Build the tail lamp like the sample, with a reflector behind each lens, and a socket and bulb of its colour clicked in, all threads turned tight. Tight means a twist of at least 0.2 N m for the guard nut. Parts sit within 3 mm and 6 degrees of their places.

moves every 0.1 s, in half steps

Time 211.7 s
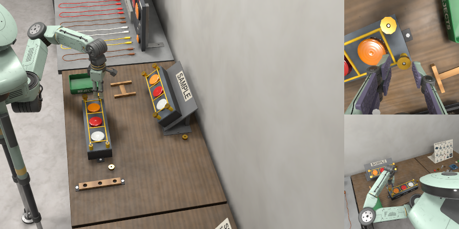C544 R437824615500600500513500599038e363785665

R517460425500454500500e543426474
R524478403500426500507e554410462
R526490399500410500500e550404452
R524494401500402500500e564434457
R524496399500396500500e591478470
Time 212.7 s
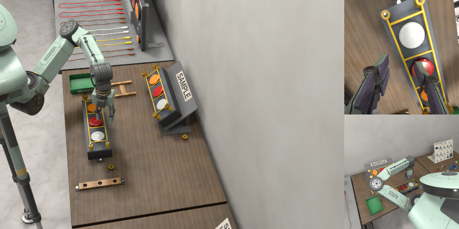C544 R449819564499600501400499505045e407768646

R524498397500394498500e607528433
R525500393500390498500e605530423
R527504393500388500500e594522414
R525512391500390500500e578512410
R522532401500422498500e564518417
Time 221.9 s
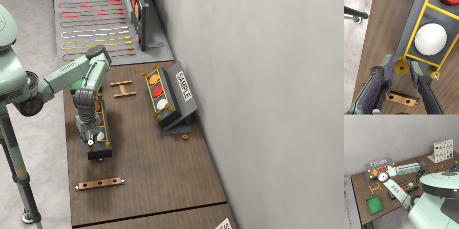C544 R436829540500600500578500562031e436787629

R500500500500380500500
R500500500500376500500
R500500500500374500500e480468505
R500500500500378500500e494492500
R500500500500376500500e500502500
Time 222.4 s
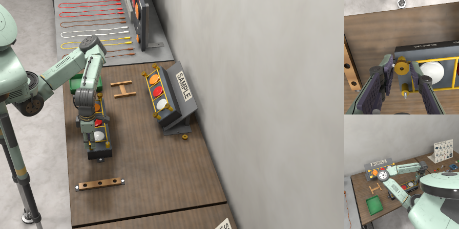C544 R436829540500600500479500598031e430776630

R500500500500376500500e498496500
R500500500500374500500e500500500
R500500500500376500500e502504500
R500500500500376500500e500500498
R500500500502374502500e500496498
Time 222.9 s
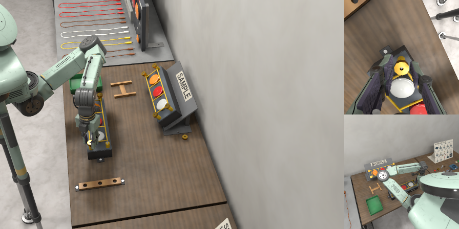C544 R436829540500600500402500522031e430776630

R500500500500376502500e502502498
R500500500500376500500e500500500
R500500500500376500500e498498498
R500500500502378500500e500498498
R500500500502374500500e502500498
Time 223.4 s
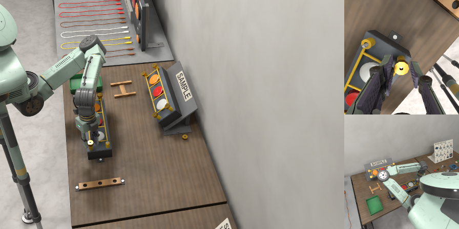C544 R436829540500600500437500422031e430775630

R500500500500376500500e498496500
R500500500500374500500e500502502
R500500500500374500500e502504500
R502500500500374500500e498498500
R502500500500376500500e498498500
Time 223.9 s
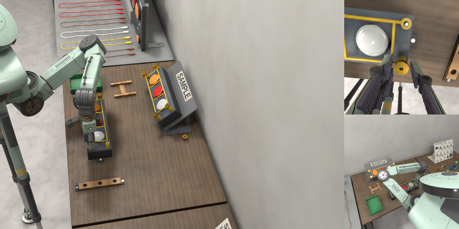C544 R436829540500600500543500410031e430775630

R500500500500374500500e500502500
R500500500500384500500e496492500
R500500500500428500500
R500500500500480500485
R500500500500544500500
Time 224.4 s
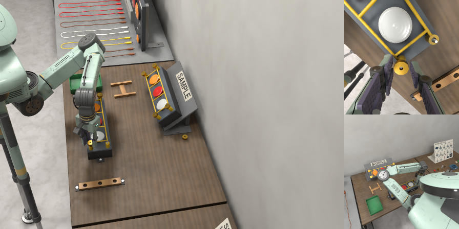C544 R436829540500600500588500452029e429773630

R500500500500596500500
R500500500500620500500
R500500500500626500500e528554491
R500500500500624500500e512526497
R500500500500626500500e500500500
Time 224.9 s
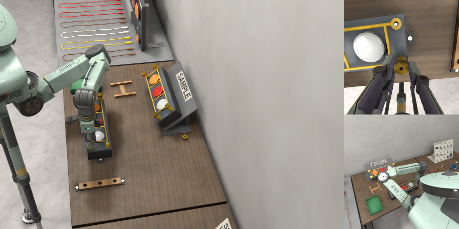C544 R436829540500600500500500400024e435786629

R500500500500626500500e498496502
R500500500500626500500e502502498
R500500500500622500500e502504500
R500500500498624500500e500504500
R500500500498624500500e498500502
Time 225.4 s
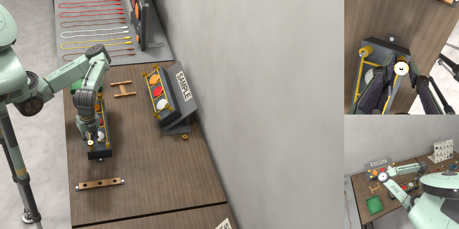C544 R436829540500600500410500457024e435786629

R500500500500624500500e496492502
R500500500500624502500e502504500
R500500500500626502500e502504500
R500500500498626500500e498500502
R500500500498626500500e498500502
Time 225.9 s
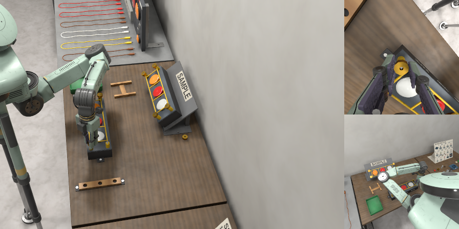C544 R436829540500600500423500564024e435786629

R500500500500626500500e500500500
R500500500500622500500e500498498
R500500500500626500500e502504500
R500500500500626500500e502502500
R500500500500624500500e498494500
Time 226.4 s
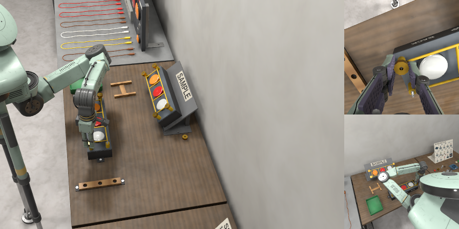C544 R436829540500600500523500597024e435786629

R500500500500626500500e498496500
R500500500500626502500e500500500
R500498500500618502500e510518496
R500498500500576500500
R500498500498530500500
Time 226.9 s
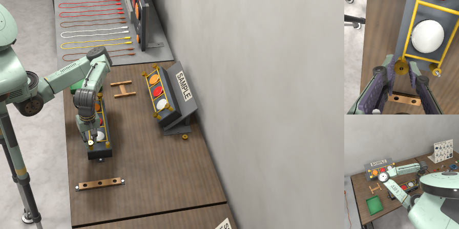C544 R436829540500600501590499543024e436788628

hold
hold
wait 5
R500498500500450500510e486470507
R500498500500400500507
R500498500500378500500e466436511
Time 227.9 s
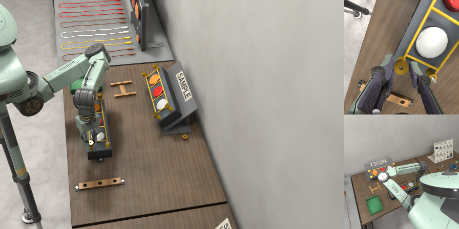C544 R436829540501600500571499571031e434783629

R500498500500376502500
R500500502500374502500e478462505
R500500500500376500500e494490502
R498500500500378500500e502506500
R500500500500376500500e500504500
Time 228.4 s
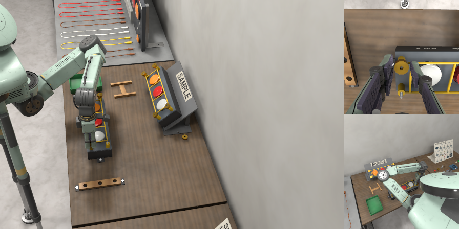C544 R436829540500600500466500594031e430776630

R500500500500378500500e502504500
R500500500502376500500e504504500
R500500500502378500500e500496498
R500500500500374500500e498498498
R500500500500376500500e500502500
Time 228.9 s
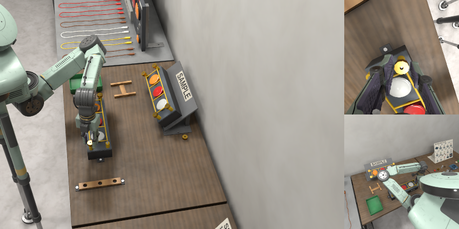C544 R436829540500600500401500511031e430775630

R500500500500376500500e500500500
R500500500500374500500e498496498
R500500500500374500500e500500500
R500500500500378500500e502502498
R500500500500376500500e498494498
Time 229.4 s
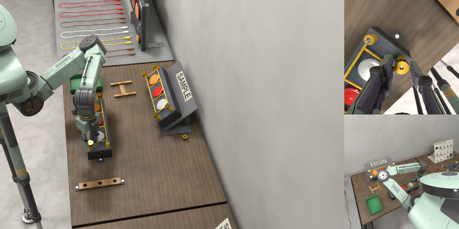C544 R436829540500600500447500415031e430776630

R500500500500376500500e498498500
R500500500500378500500e502504498
R500500500500374502500e500500498
R502500500500374502500e498496498
R500500500500378500500e500502502
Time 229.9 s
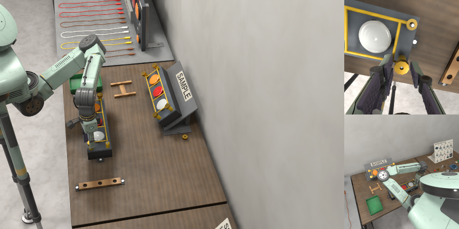C544 R436829540500600500553500415031e429775630

R500500500502384500500e496492500
R500500500500426500500
R500500500500478500485
R500500500500544500500
R500500500500596500500
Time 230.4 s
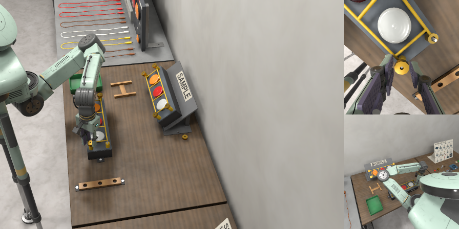C544 R436829540500600500583500444026e430775630

R500500500500620500500
R500500500500624500500e528552491
R500500500500626500500e514526495
R500500500498624500500e500502500
R500500500498622500500e496494502
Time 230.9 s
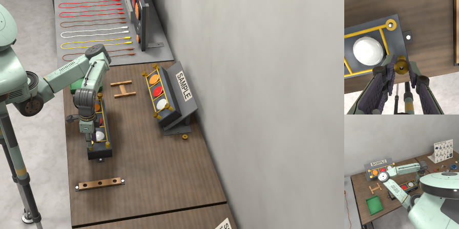C544 R436829540500600500487500401024e435785629

R498500500500622500500e502504500
R498500500500622500500e502504500
R500500500500626500500e500500500
R500500500498624500500e498500502
R500500500498624502500e496496502
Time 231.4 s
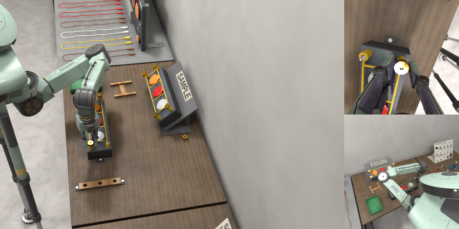C544 R436829540500600500405500468024e435786629

R500500500500624502500e504508500
R500500500500626500500e502504500
R500500500500624500500e498496502
R500500500500622500500e500500502
R500498500498624500500e500504502
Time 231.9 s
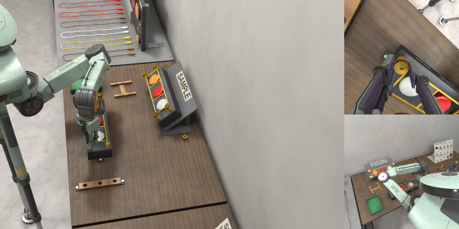C544 R436829540500600500429500571024e435786629

R500498500498626500500e496494502
R500498500500624500500e502502498
R500498500500626500500e502504500
R500498500498626500500e498500502
R500498500498624500500e496494502
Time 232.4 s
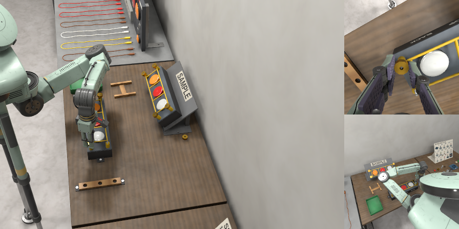C544 R436829540500600500533500594024e435786629

R500498500498626500500e500502500
R500498500500616500500e510520496
R500498500500576500500
R500498500500522502510
R500498500500456502507e488476507
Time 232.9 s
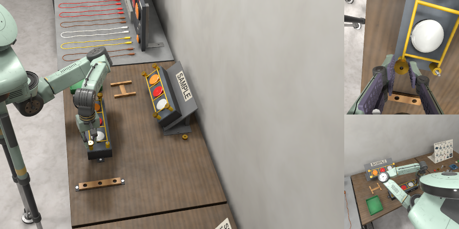C544 R436829540500600500590500544026e437789628

R500500500500404500500
R500500502500378500500e466436511
R500500500500376500500
R500500500500376500500e478462505
R500500500500376500500e494492500
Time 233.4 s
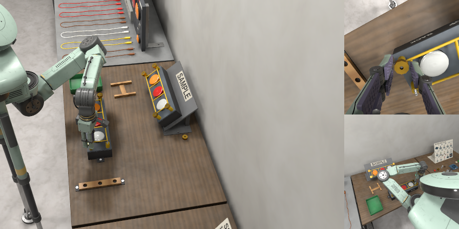C544 R436829540500600500511500599031e430775630

R500500500500378500500e496496502
R500500500500376500500e498496500
R498500500502376500500e502502500
R500500500500374500500e500500500
R500500500500374500500e500502500
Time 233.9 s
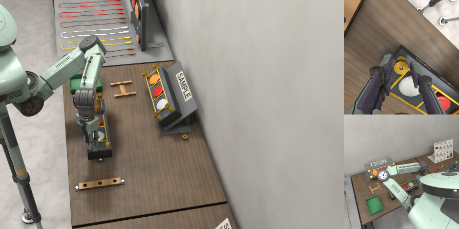C544 R436829540500600500415500553031e430775630

R500500500500378500500e502504500
R500500500500374500500e506510498
R500500500500374500500e500500500
R500500500500378502500e498496498
R500500500500374502500e500500498
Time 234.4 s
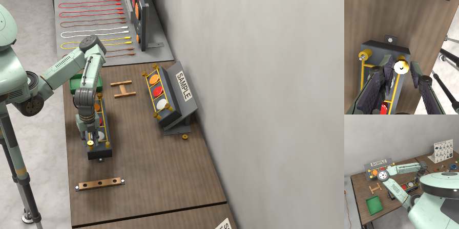C544 R436829540500600500415500447031e430775630

R500500500500374500500e502502498
R500500500502374500500e500496498
R500500500502376500500e500498498
R500500500500376500500e502506500
R500500500500374500500e498498500
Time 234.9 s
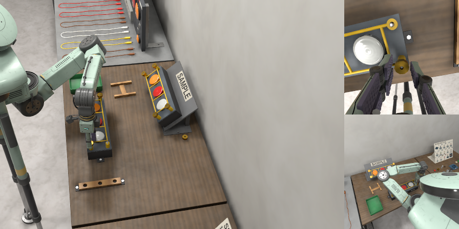C544 R436829540500600500512500401031e430776630

R500500500500378500500e498496500
R500500500500378500500e496492500
R502500500500382500500e496492498
R502500500500424500500
R500500500
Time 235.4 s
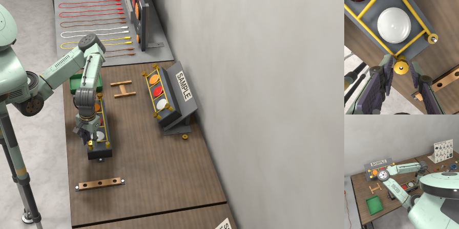C544 R436829540500600500589500455031e429774630

R498500500500496500500
R500500500
R500500500500508500485
R500500500500550500500
R500500500500596500500
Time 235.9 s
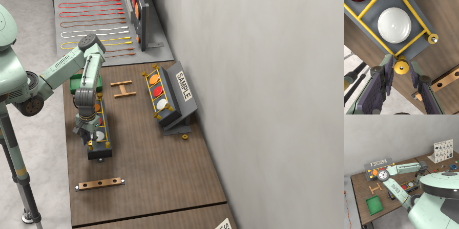C544 R436829540500600500584500445026e430775630

R500500500500622500500
R498500500500624500500e522542493
R498500500500622500500e512524495
R498500500500624500500e504506498
R500500500500626500500e500500500
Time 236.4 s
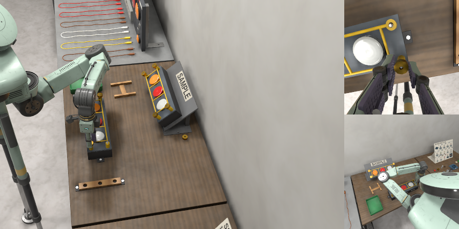C544 R436829540500600500488500401024e435786629

R500500500500624500500e500500500
R500500502500624500500e498498502
R500500502500624500500e500502500
R500500502500624500500e502506500
R500500500500626502500e500498500
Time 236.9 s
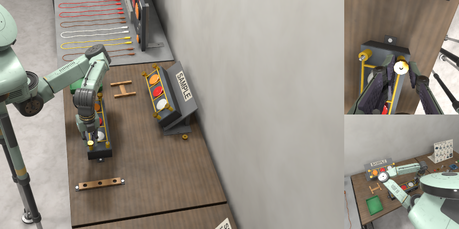C544 R436829540500600500405500468024e435786629

R500500500500624502500e498494502
R500500500498626500500e500504500
R500500502498624500500e498504504
R500500500500626500500e502502498
R500500500500624500500e502502500
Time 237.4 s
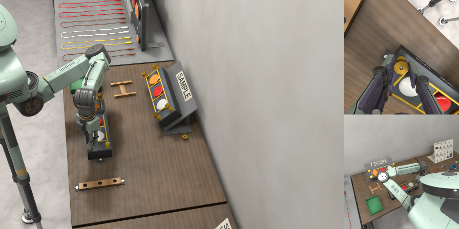C544 R436829540500600500429500571024e435786629

R500500500500626500500e498494502
R500500500500624500500e496492502
R500498500500624500500e500502502
R500498500498624500500e500504500
R500498500498622502500e500502500
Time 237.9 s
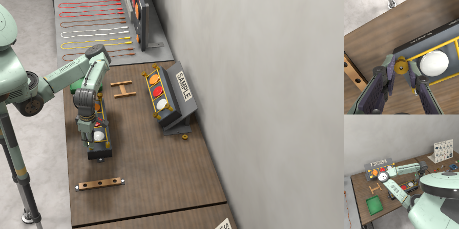C544 R436829540500600500534500594024e435786629

R500498500500626502500e502502500
R500498500500618500500e510520496
R500498500498576500500
R500498500500522500510
R500498500500456500507e490478504
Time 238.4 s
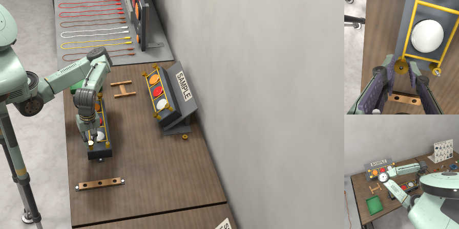C544 R436829540500600500590499544026e437789628

R500500500500404500500e474448511
R500500500500378500500
R498500500500374500500e466438509
R500500500500374500500e480464505
R500500500500374500500e494490502
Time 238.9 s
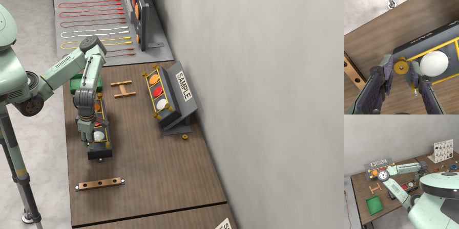C544 R436829540500600501511499599031e430776630

R500500500500376500500e498498502
R500500500500374500500e498498502
R500500500500376500500e500502502
R500500500500376500500e498500502
R500500500500374500500e496496500
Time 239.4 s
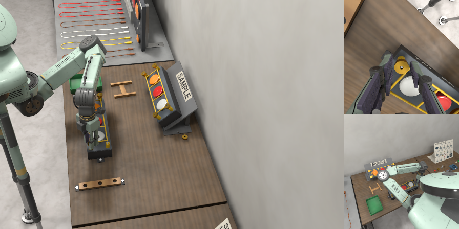C544 R436829540500600500416500554031e430775630

R500500500500374500500e500500500
R500500500500376500500e502502500
R500500500500376500500e498496500
R500500500500374500500e500500498
R500500500500376500500e506510498
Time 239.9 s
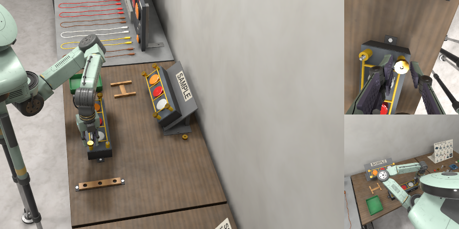C544 R436829540500600500415500447031e429775630

R500500500500374502500e506510496
R500500500500378502500e498496498
R500500500502376500500e500498498
R500500500502374500500e502502498
R500500500500374500500e498498502
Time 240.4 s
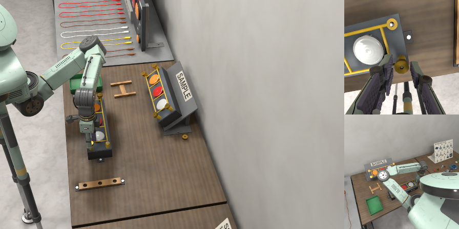C544 R436829540500600500512500401031e430776630

R500500500500378500500e498496500
R500500500500376500500e492486500
R500500500500384500500e494490500
R500500500500424500500
R500500500500480500485
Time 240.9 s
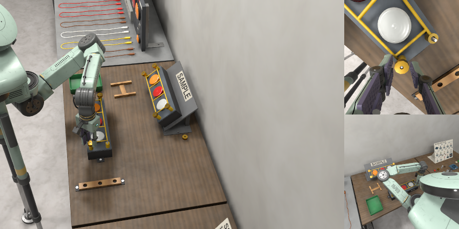C544 R436829540500600500589500454031e429773630

R500500500500544500500
R500500500500596500500
R500500500500618500500
R498500500500626500500e524546493
R498500500500626500500e512524495
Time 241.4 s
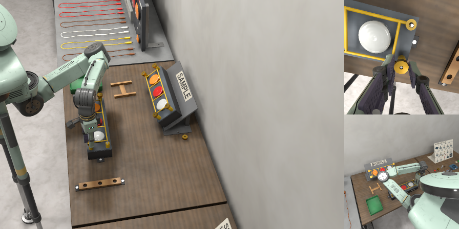C544 R436829540500600500533500406024e435784629

R498500500500626500500e502504500
R500500500500624500500e502502498
R500500500500626500500e502504500
R500500502500624500500e498500502
R500500502500624500500e496494504
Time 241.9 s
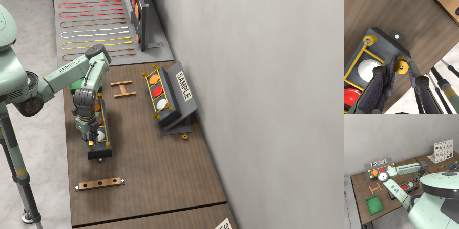C544 R436829540500600500428500430024e435785629

R500500502500624502500e502504500
R500500502500622502500e500500500
R500500502498622500500e498502500
R500500500498626500500e500504502
R500500500500626500500e498496502
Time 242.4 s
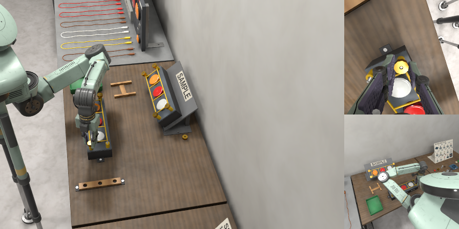C544 R436829540500600500406500534024e435786629

R500500500500624500500e496490500
R500500500500622500500e502504500
R500500500500626500500e502504500
R500500500500626500500e500500500
R500500500500626500500e502504500
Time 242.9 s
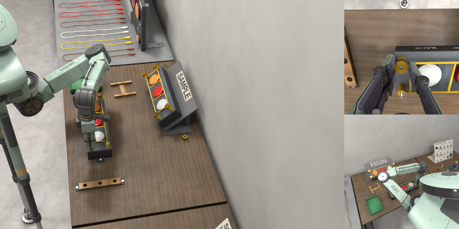C544 R436829540500600500490500599024e435785629

R500500500500624500500e500498500
R500500500500620502500e506510498
R500500500500578502500
R500500500500530500500
hold
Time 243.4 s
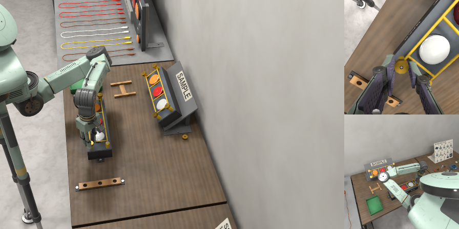C544 R436829540500600500562500578024e436787628

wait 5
R500502500
hold
hold
R500502500500550500500e494490504
R500502500498592500500e500506500
R500500500498574500500
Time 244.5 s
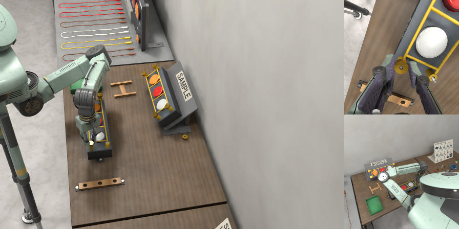C544 R436829540501600500584499554024e436787629

R500500500500530502500
hold
hold
R500500500500452500510
R500500500500402500507e476450511
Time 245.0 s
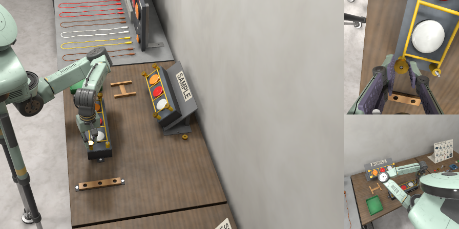C544 R436829540500600500584500554026e436788628

R498500500500378500500
R498500500500378500500e464432510
R500500502500376500500e474456505
R500498502500376500500e486478501
R500500500500374500500e500502500
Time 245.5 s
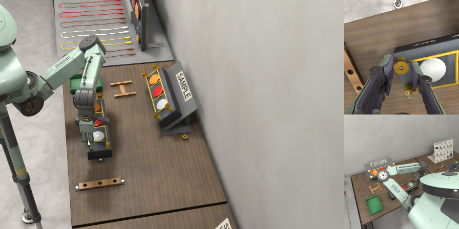C544 R436829540500600500490500600031e429775630

R500500500500382500500e506510498
R500500498500426500500
R500500500500480500485
R500500500500546500500
R500500500500596500500
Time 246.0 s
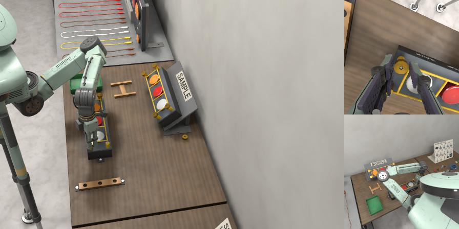C544 R436829540500600500450500587025e431778630

R500500500500618500500e530558489
R500500500500626500500e514528493
R500500500500626500500e502502498
R500500500500618500500e504506498
R500502500500578500500
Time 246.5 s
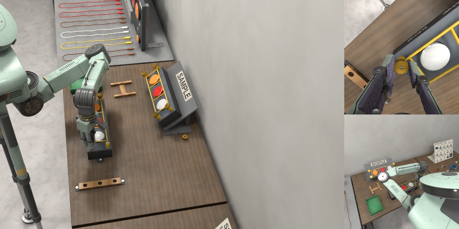C544 R436829540500600500551500586025e435786629

Re502506500
hold
R500502500
R500502500500510502500
R500502500500550502500e498496500
